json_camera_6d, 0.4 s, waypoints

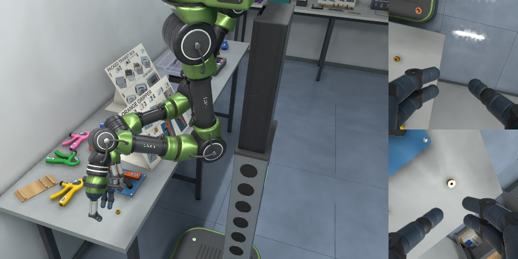R -308 205 1286, 4 97 23, 66 15 -74, 22, tips 0 -20 146, 12 19 147, -12 19 147. L -285 252 1047, -2 81 58, -22 57 -80, 33, tips 0 26 146, 12 -24 146, -12 -24 146. Base. Camera 1035, 3 -82 -57
{"right": {"position": [-0.308, 0.205, 1.286], "rotation": [0.754, -0.181, 0.632, 0.656, 0.147, -0.740], "gripper": 0.022, "thumb": [0.000, -0.020, 0.146], "index": [0.012, 0.019, 0.147], "middle": [-0.012, 0.019, 0.147]}, "left": {"position": [-0.285, 0.252, 1.047], "rotation": [0.976, 0.142, -0.165, -0.217, 0.566, -0.795], "gripper": 0.033, "thumb": [0.000, 0.026, 0.146], "index": [0.012, -0.024, 0.146], "middle": [-0.012, -0.024, 0.146]}, "base": [0.000, 0.000, 0.000]}

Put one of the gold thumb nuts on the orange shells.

{"right": {"position": [-0.305, 0.260, 1.295], "rotation": [0.180, -0.478, 0.860, 0.981, 0.025, -0.192], "gripper": 0.022, "thumb": [0.000, -0.020, 0.146], "index": [0.012, 0.019, 0.147], "middle": [-0.012, 0.019, 0.147]}, "left": {"position": [-0.285, 0.252, 1.047], "rotation": [0.976, 0.142, -0.165, -0.217, 0.567, -0.795], "gripper": 0.033, "thumb": [0.000, 0.026, 0.146], "index": [0.012, -0.024, 0.146], "middle": [-0.012, -0.024, 0.146]}, "base": [0.000, 0.000, 0.000]}
